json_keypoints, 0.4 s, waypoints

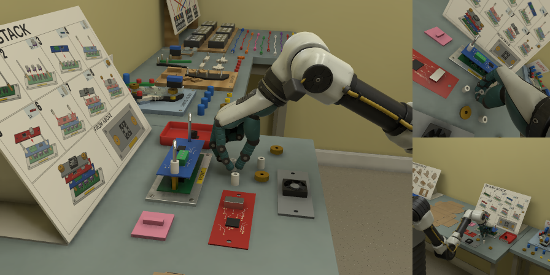R 556 -317 26, 0 0 -100, 99 -15 0, 3, tips 16 38 124, 24 53 125, 6 59 126, -9 40 60, -21 39 54. Base. Camera 613 376 372, -1 -92 -40, -100 -1 3
{"arm": {"points": [555.3, -316.4, 146.2, 544.3, -314.8, 26.2, 567.1, -318.3, 26.2], "thumb": [15.7, 37.9, 123.8], "index": [23.9, 53.2, 124.9], "middle": [5.8, 58.8, 125.6], "ring": [-9.4, 40.0, 60.5], "little": [-20.8, 39.2, 54.5]}, "base": [0.0, 0.0, 0.000]}

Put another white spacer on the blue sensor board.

{"arm": {"points": [555.2, -317.0, 189.0, 545.6, -315.7, 69.0, 565.4, -318.6, 69.1], "thumb": [16.3, 49.6, 119.8], "index": [23.1, 49.9, 123.6], "middle": [5.4, 50.0, 121.6], "ring": [-10.4, 41.0, 56.7], "little": [-21.0, 40.4, 51.2]}, "base": [0.1, 0.0, 0.000]}
